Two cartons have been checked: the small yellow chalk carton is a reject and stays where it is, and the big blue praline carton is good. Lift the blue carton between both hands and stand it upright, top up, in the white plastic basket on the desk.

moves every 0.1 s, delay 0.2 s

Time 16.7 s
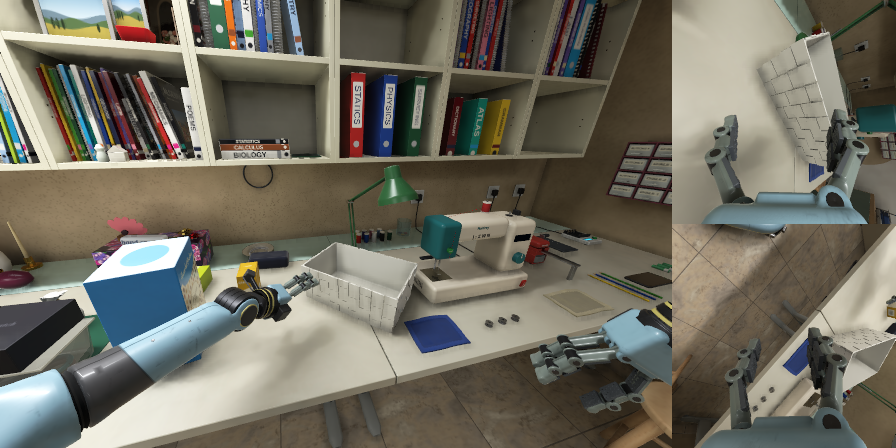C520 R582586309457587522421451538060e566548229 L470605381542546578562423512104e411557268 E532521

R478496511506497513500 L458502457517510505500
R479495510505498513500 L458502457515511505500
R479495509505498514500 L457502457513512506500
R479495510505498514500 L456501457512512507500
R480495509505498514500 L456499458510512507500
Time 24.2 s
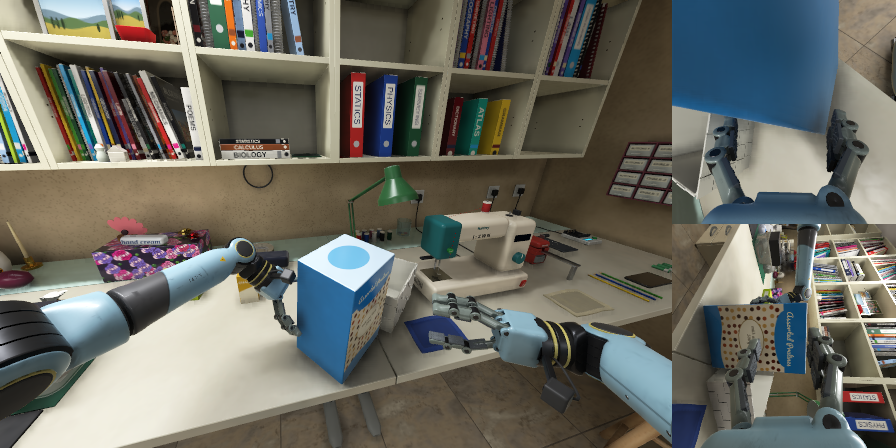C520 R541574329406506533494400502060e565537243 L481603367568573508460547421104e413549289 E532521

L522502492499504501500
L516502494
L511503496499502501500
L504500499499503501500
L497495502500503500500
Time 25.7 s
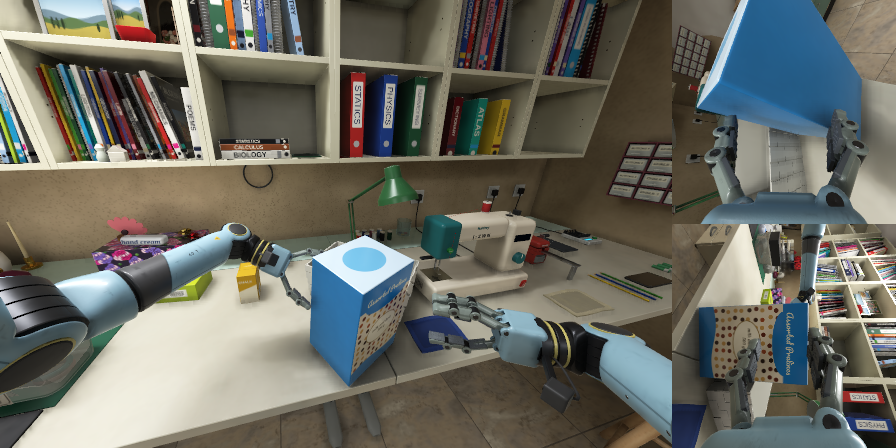C520 R541574329406506533494400502060e565537243 L489581368589546497458576451104e412546295 E532521

L501489498505506492500
L501492497503504495500
hold
hold
hold
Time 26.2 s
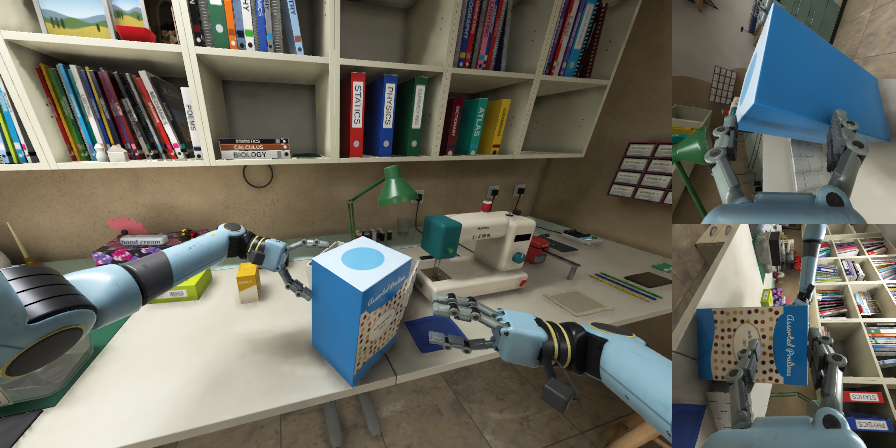C520 R541574329406506533494400502060e565537243 L489573367595530489468589467104e413544297 E532521

hold
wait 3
L500499500
Re497508496 Le499503500
R500499499
Re496513495 Le497505500
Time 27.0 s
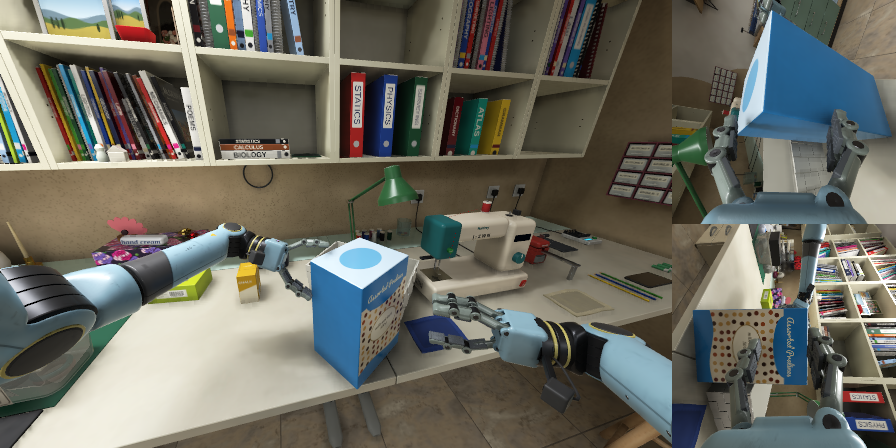C520 R541574329406506533494400502060e565537243 L489573367595531489468589467104e413544297 E532521

Re496513496 Le497506500
Re496516495 Le496508500
Re496515496 Le496508500
R500499500e496517496 L500499499e495509500
Re496518496 Le495510501
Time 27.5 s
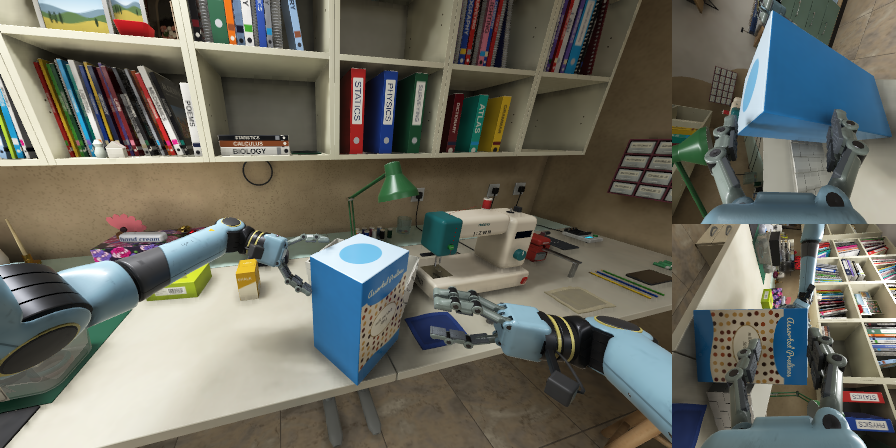C520 R541570328406506534494400502060e563540241 L489570367595530489468589467104e411543297 E532521

Re496519496 Le495511501
Re496520496 Le494511502
Re496521497 Le494512502
Re496521497 Le494512502
Re497522498 Le493513503
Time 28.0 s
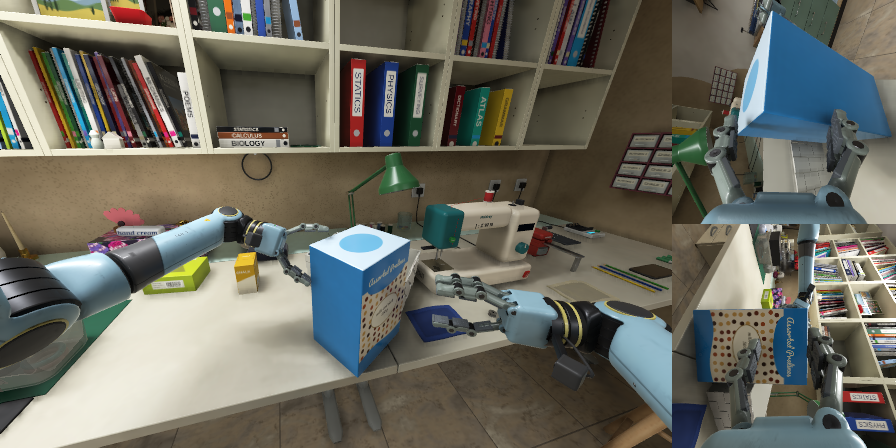C520 R541564328406506534494400502060e561544239 L489563366595531489468589467104e408543298 E532521

Re497522499 Le493513503
R500499500e497523499 Le493514504
R500498500e497523500 Le493514504
Re498523501 Le492514504
Re498522501 Le493513505
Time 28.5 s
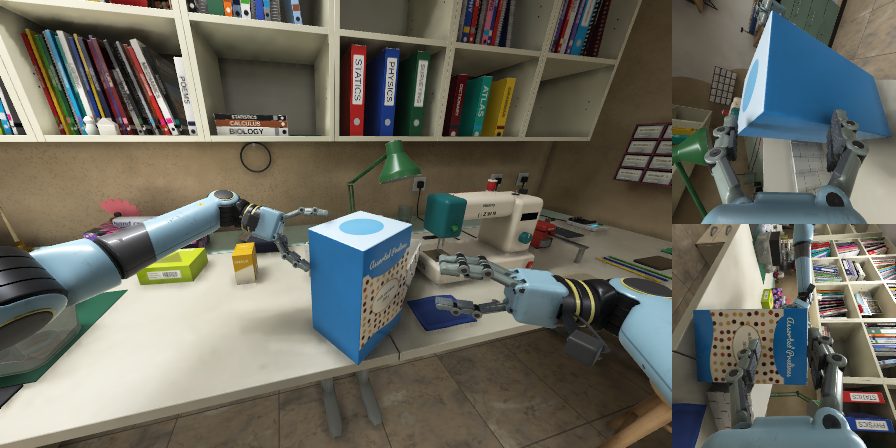C520 R541553328406506534494400502060e559545237 L488552366595531489468589467104e404539299 E532521

Re498522502 Le493513505
Re498522503 Le493513505
Re499522503 Le493512505
Re499521504 L501498500e493512506
Re499521504 Le493512506
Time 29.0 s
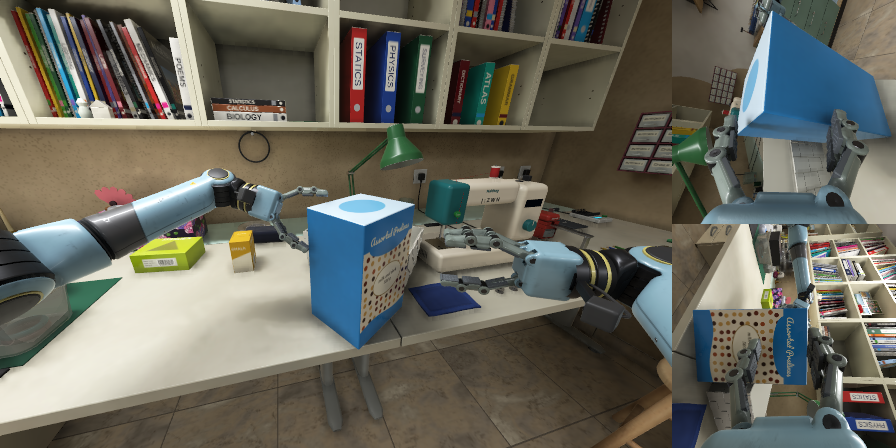C520 R541542328406506534494400502060e558547238 L488542366595531489468589467104e400535301 E532521

Re500521505 L500499499e493511506
Re500520505 Le493511506
Re500519506 Le493511506
Re500519506 Le494510506
Re500519506 Le494510506
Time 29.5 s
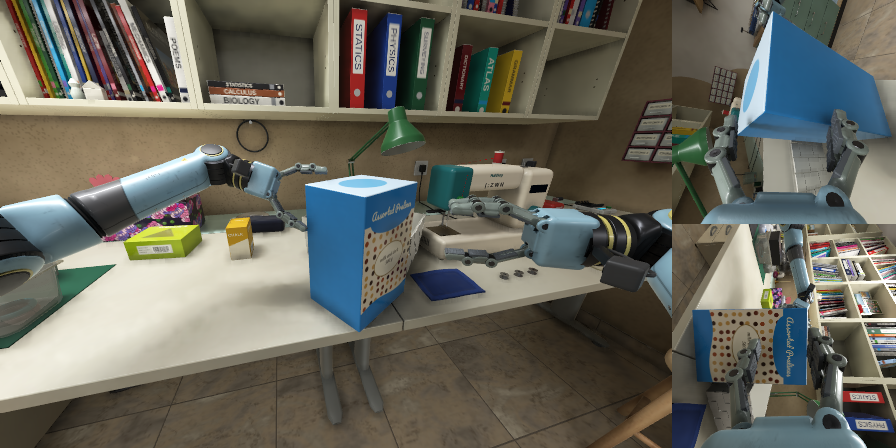C520 R540529327406506534494400502060e558545240 L488528365595531489467589467104e395528304 E532521

Re501519507 Le494510506
Re501519507 Le494510506
R499499500e501518508 Le494509506
Re501518508 Le495509506
Re502517508 L500500499e495508506
